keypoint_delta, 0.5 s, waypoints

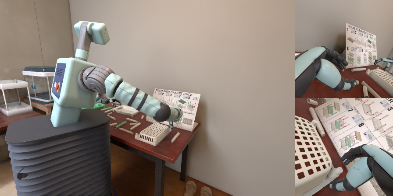R 190 464 1001, 2 98 20, 9 -20 98, 52, tips 13 7 104, 20 72 106, 5 72 105. L -249 353 1179, 70 38 -60, -69 13 -72, 36, tips 13 -15 104, 18 -64 105, 3 -63 105. Base. Camera 1109, 0 24 97, 100 -2 0

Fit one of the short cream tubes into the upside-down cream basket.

R499492497500500492499500501t500498500i500501500m500501500 L500500500497501497503500503t500501500i500500500m500500500 B500500500
